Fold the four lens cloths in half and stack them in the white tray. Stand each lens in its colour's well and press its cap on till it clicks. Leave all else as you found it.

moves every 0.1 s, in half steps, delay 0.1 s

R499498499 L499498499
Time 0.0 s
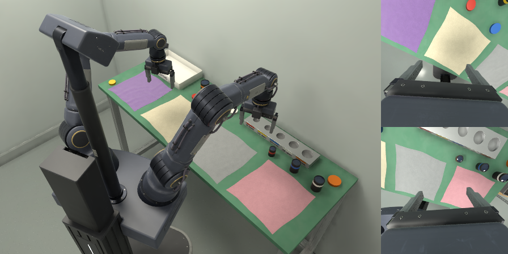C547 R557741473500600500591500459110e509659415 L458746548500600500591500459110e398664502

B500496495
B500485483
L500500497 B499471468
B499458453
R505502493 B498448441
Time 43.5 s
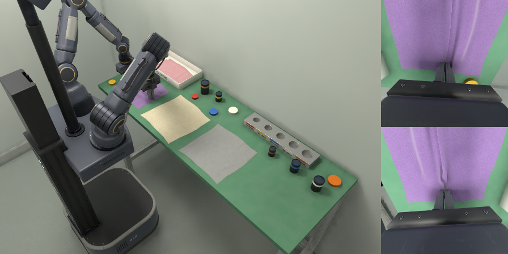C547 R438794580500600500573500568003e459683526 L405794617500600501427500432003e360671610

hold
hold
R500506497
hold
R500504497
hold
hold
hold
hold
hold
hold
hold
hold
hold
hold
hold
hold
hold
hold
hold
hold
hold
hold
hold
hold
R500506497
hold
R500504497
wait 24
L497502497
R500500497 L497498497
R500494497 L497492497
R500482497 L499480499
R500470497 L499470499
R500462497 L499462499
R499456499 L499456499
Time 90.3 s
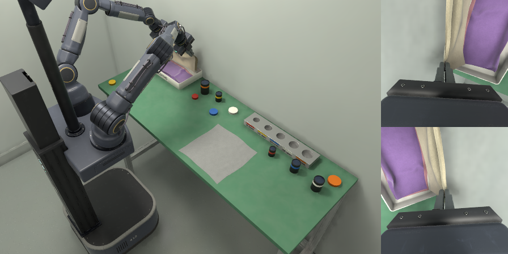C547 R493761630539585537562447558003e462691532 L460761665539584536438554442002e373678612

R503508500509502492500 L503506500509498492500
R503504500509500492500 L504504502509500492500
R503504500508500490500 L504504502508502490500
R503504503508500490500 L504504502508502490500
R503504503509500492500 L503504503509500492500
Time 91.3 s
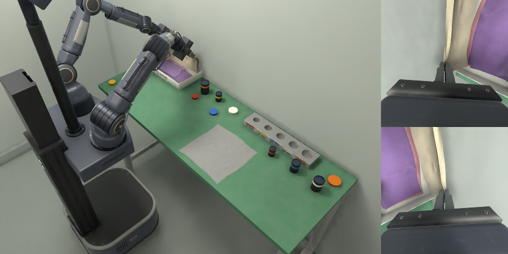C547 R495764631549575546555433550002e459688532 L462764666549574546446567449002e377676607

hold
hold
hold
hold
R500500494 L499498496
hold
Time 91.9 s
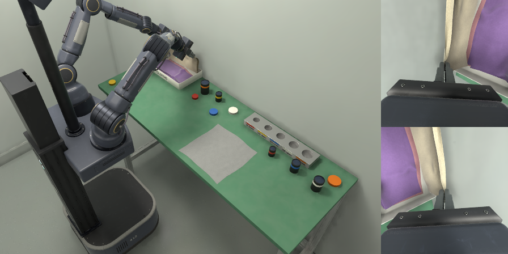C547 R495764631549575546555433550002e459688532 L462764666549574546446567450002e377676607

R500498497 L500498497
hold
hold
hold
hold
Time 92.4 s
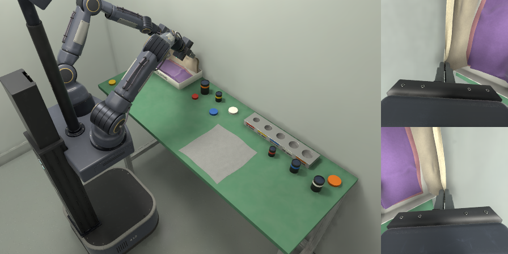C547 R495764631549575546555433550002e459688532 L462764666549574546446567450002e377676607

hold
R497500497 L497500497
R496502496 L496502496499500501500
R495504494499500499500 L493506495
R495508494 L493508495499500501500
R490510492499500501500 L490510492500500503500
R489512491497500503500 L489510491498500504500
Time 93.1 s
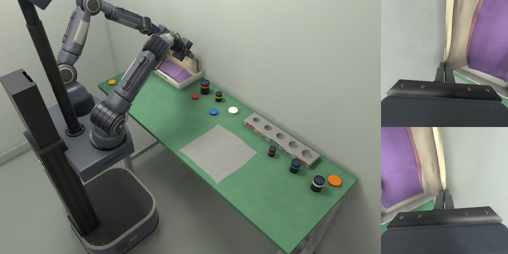C547 R494765630549575545555433551002e458688533 L461765665549575545445566449002e377676607

R486512488496500504500 L486512488496500504500
R484514485496500504500 L484514485494500505500
R483512481494500505500 L481514482494500505500
R481514479493500507500 L480514481495500507500
R481514482494500508500 L480514481495500507500
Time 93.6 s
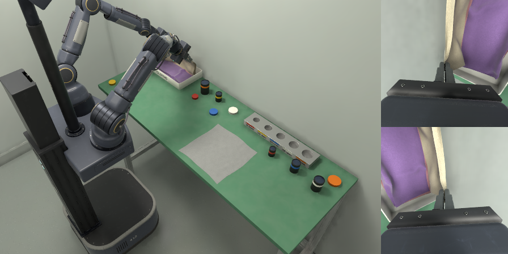C547 R490769627546578542557437553002e458688532 L458769662545579542443562446002e376676608

R481516482494500508500 L480516481493500507500
R481516482493500507500e510508496 L481516482493498507500
R481516482493500507500 L481514482494500508500
R484516482493500507500 L483514481494500508500
R484514482493500507500 L481516482493500507500
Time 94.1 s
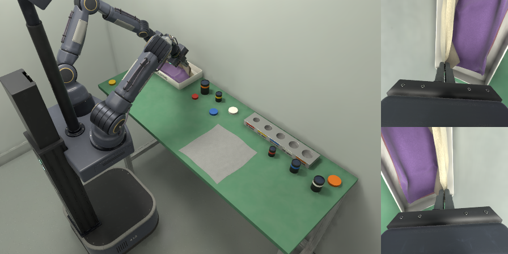C547 R485773623540584537561445557002e460689531 L453773658540584538439555443002e374676608

R482514483494500508500 L482516483493500507500
R482516483494500508500 L482514483494500508500
R482516483493500507500 L482514483494500508500
R485514484493500507500 L484514485493500507500
R485514484494500508500 L484514485493500507500
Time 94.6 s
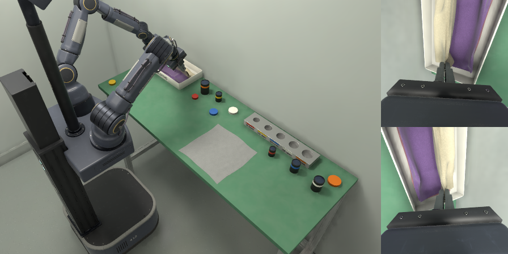C547 R481778619535588532564453560002e461690531 L448778654534588532435547440002e373676610

R487514485494500508500 L485514486493500507500
R485512486493500507500 L485514486494500508500
R485512486493500507500 L485512486494500508500
R487512485493500507500 L487512485493500507500
R487514485493500507500 L487512485491500508500
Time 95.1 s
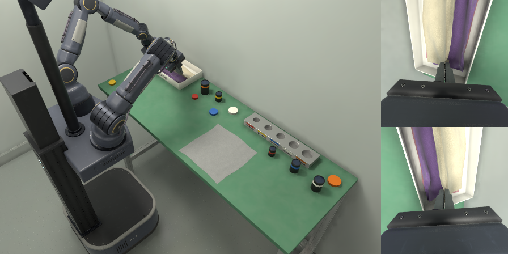C547 R477782615528593525568463563002e463692531 L444782650527593526432537437002e372678612

R488512487494500508500 L485512486494500508500
R486512488494500508500 L486512488494500508500
R489510488493500507500 L489510488494500508500
R492508491494500505500 L492508491493498507500
R493506493494500505500 L493506493494498505500
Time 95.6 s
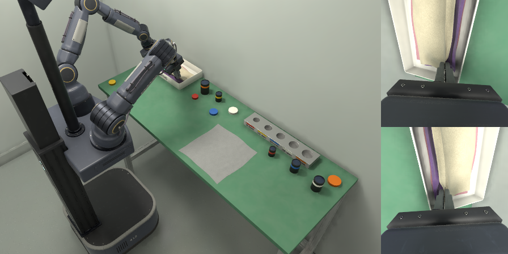C547 R474785613522596520570470566002e464693531 L441785647521596520430529435002e373679614

R493506493496500504500 L495506494496500504500
R495504494497500505500 L495504494497502503500
R496504496 L495502494497500503500
R497502497497500503500 L496502496498500504500
hold
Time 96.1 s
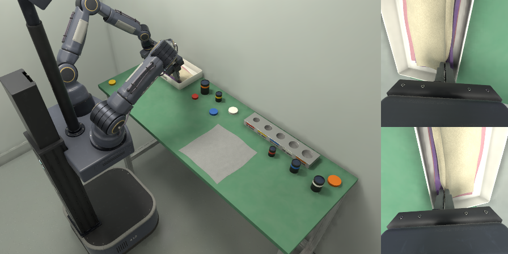C547 R473787612518597516571476566002e465695532 L440787646517597516429524433002e373681615

R497498497
hold
hold
hold
R500500497500500500510 L499498499500500500510
hold
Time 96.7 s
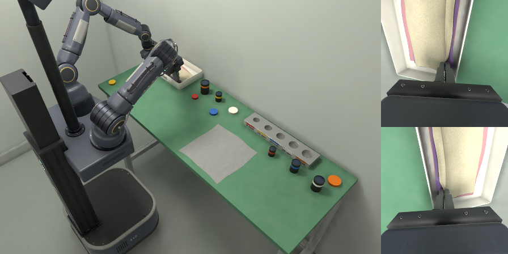C547 R473787611517597515571477567002e465695532 L440788646516597516429522433002e373681615

hold
hold
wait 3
R499498499500500500497
hold
R499498499500500500509
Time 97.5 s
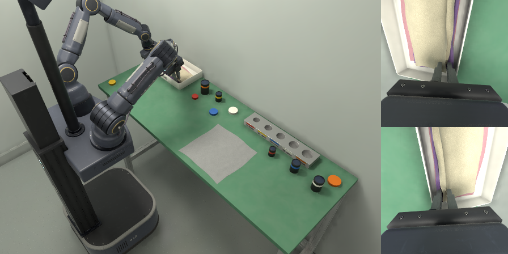C547 R473788611517597515571477567012e465696532 L440788646516597516429522433012e373681615

R497496497 L497496497
R496494496 L496494496
R493488493499500501500 L493488493499498501500
R491484490498500504500 L489484488496498501500
R489478488497500505500 L489478488496500504500
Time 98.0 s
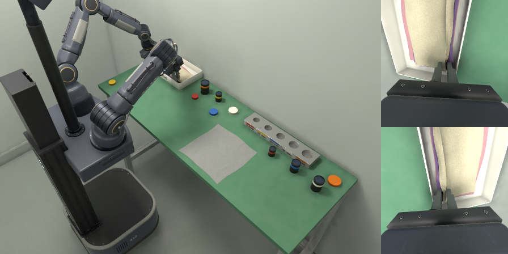C547 R472786611516598514571479567011e465694531 L439786645515598515429521433012e372680614

R492472488496500504500 L491472490496500504500
R493468490496500504500 L493468490494500505500
R493468490494500505500 L492468491494500505500
R492468488495500507500 L491468490495500507500
R492470488495500507500 L492468488495500507500
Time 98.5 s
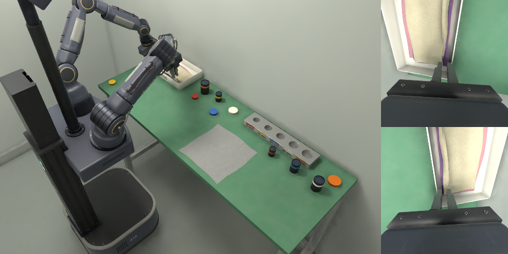C547 R470779608512599511572484568011e465692529 L437780643512599510428516432012e369678613

R492470485494500505500 L494468484494502505500
R492470485494500505500 L494470484494502505500
R491470484496500504500 L492470485496500504500
R491470484496502504500 L492470485496500504500
R491472484494500505500 L492470485494500505500
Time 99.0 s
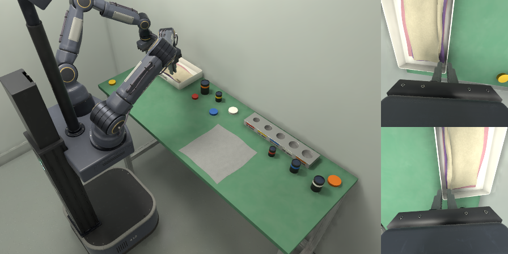C547 R468771605507600506573491568011e464688526 L435771640506600505427508432012e366674611

R494476487494500505500e506502495 L494474487495500507500
R495480491 L493480490
R496484493 L495484491499500501500
R495490494499500501500 L497490494499500501500
hold
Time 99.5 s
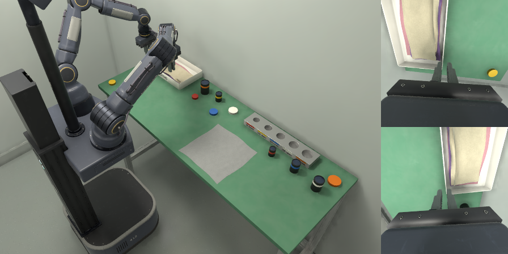C547 R466766602504600503573496568011e465688525 L433765637503600502427504432012e365673610

hold
hold
R500498497
hold
hold
hold
R500498497
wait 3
B500497500
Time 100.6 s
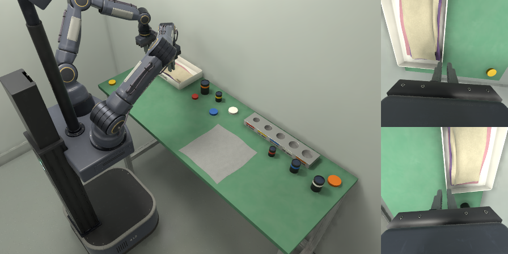C547 R466766602503600502573496568011e465688525 L434765637502600502427503432012e366673610

B500489500
B500477500
R503500495501500501500 B500465501
B500453501
B499446501
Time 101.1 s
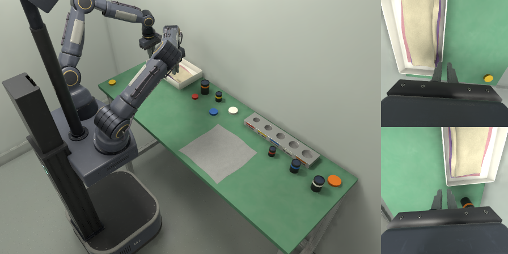C547 R474766594503600502573497568011e471688518 L441765629502600502427503431012e372673603

B499439501
B500435501
B500434501
B499434501
B499438501
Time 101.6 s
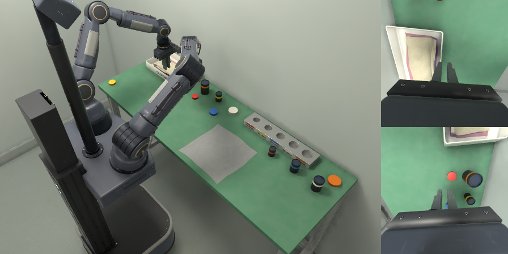C547 R495766569502600502573497568011e492688494 L462765604502600502427503431012e392673579

B500444501
B500453500
B500463500
R496498501 B500474500
B500486501
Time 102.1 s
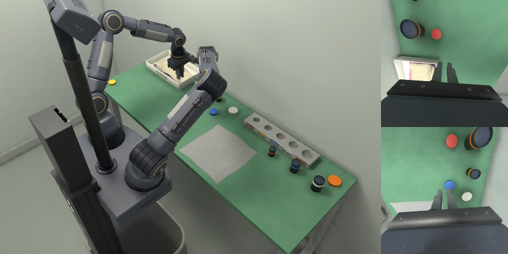C547 R512766550502600503573497569011e510688474 L479765585502600502428503431012e410673559

hold
hold
hold
hold
R499498496500500500532 L500498497500500500531
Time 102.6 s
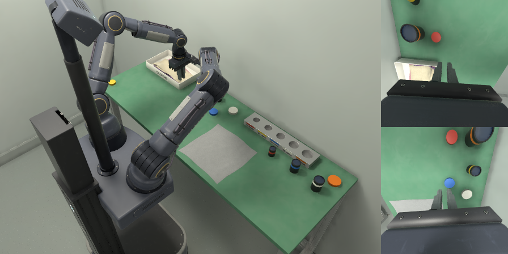C547 R513766549503600502573497569011e512688471 L480765584502600502428503431012e413673556

R500498492 L500498492
R502500485 L501500483
R504500472 L504500472
R505500463 L506500465
R508500452499502501500 L510500454500502500500
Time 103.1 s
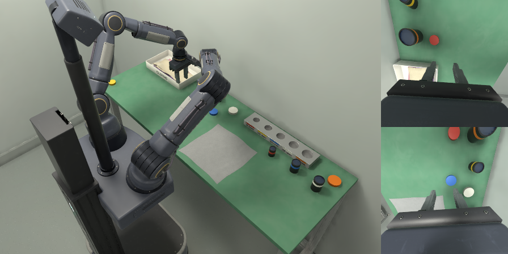C547 R514766545503600502573497569043e513686469 L481766580502600502428503431043e413673555

R510502442 L513500445
R513502434 L515502436499502501500
R514502429 L514502429
R513502424499502501500 L515504424499502501500
R513502421 L517504423
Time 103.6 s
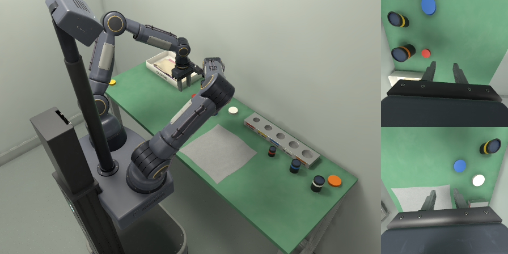C547 R517767527502600502574498568043e515679453 L485767562501600501427502432043e416670550

R514502423499500501500 L515504424499502501500
R514504423499500501500 L515502424
R516504422497502503500 L517504423
R517506426 L520506426499502501500
R521510427e497492446 L522510429
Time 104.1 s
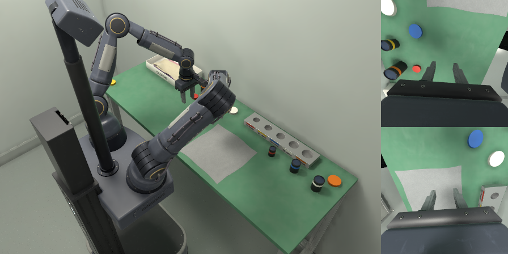C547 R521768508500600500574500567043e514675439 L489768544501600501426501433043e421669545

R525514429 L526514431
R528516432 L528516432
R529518431500502500500 L531518432
R529518431 L532520434
R531518429 L531520432
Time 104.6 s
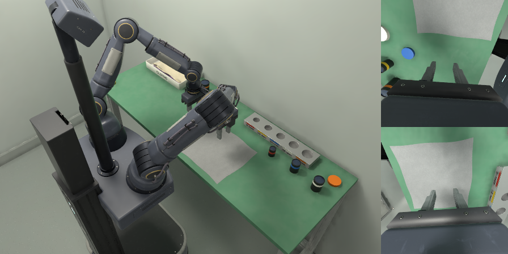C547 R529773489500600500575500566043e512672426 L497772525500600500425500433043e431671539

R531518432 L529518434500502500500
R529520434 L530520435
R526528442 L526530442
R521538452 L521538452
R513544467 L514544468
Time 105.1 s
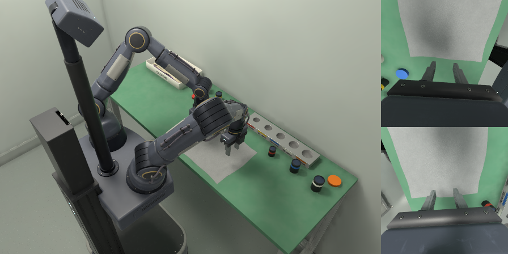C547 R537779472500600501575500566043e510672417 L505779508499600500425500434043e443676530

R507546478 L507546481
R503542489 L502542490
R499536496 L499536496
R499526499 L499526499
R497516500 L497518500
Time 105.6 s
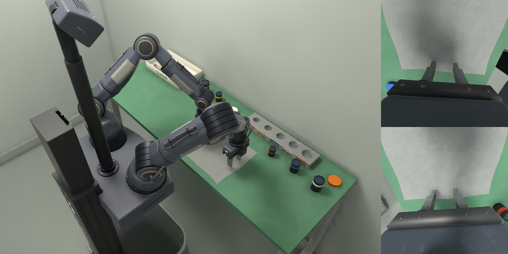C547 R539791468500600500575500566043e515676417 L507791504499600500425500434043e450682527

R497508500
hold
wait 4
R497498503
R496498504 L497500503
hold
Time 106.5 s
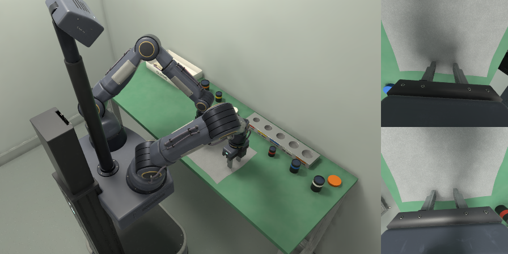C547 R539793468500600500575500566043e516677418 L507792504500600500425500434043e451683527

hold
hold
R497500500 L497500500
R497504500 L497504500
R497508500 L497508500
R497510500 L497512500
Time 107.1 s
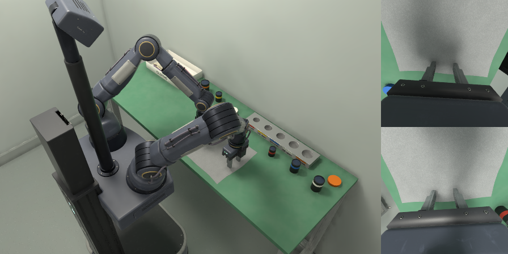C547 R538793468500600500575500566043e517678419 L507793504500600500425500434043e452684527

R497510500 L497512500
hold
L497508500
R497504500 L497506500
L497504500
hold
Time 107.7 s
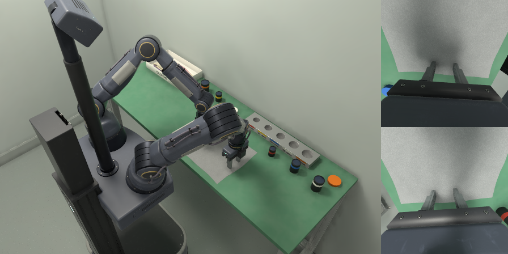C547 R538794468500600500575500566043e517678419 L507794504500600500425500434043e452684527

R497502500 L497502500
hold
R497502500500500500490 L497502500500500500490
R497502500500500500490 L497502500500500500490
R497502500500500500490 L497504500500500500490
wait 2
L497502500
R497502500500502500493 L497502500500500500493
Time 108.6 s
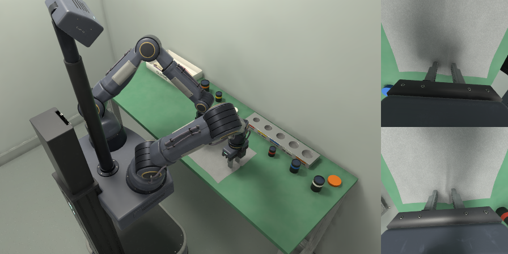C547 R538794468500600500575500566034e517678419 L507794504500600500425500434034e452684527

L497504500
R499504499500500500500
L497504500500500500504
R497502500
hold
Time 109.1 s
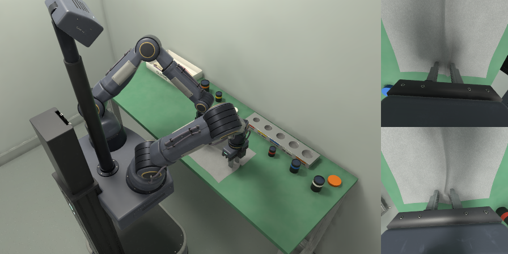C547 R538794469500600500575500566028e517678419 L507794504500600500425500434028e452684527

R499502499500500500492 L497502500500500500491
hold
L497504500500500500490
hold
L497502500500500500503
R497504500
